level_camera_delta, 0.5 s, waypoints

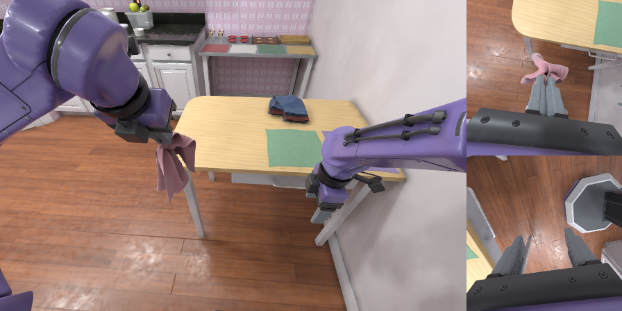R 219 461 268, -1 100 0, -10 0 -100, 66. L -138 240 296, 4 88 47, 100 0 -9, 5. Base. Head 5 45. Camera 1389, 0 71 71, 100 0 0

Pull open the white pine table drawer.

L500500500500500500502 B500500500 E500500
